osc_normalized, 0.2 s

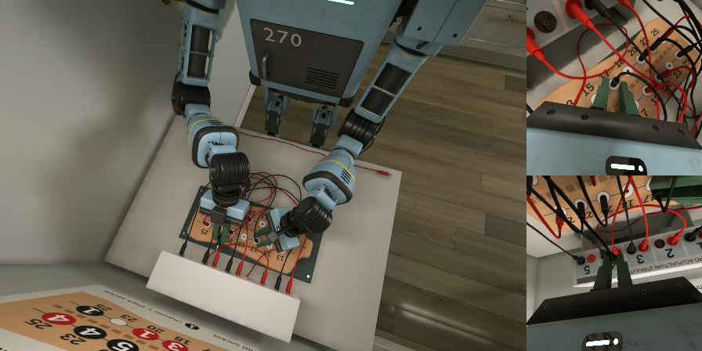R 560 -74 152, 69 0 -73, 0 100 0, 11. L 529 20 62, 41 -57 -71, -81 -59 0, 19. Base. Camera 580 85 836, -30 -14 -94, -31 95 -5

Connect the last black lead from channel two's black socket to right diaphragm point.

[0.000, 0.000, 0.000, 0.000, 0.000, 0.000, 1.00, -0.001, 0.002, 0.001, 0.000, 0.000, 0.000, 0.53, 0.000, 0.000, 0.000]
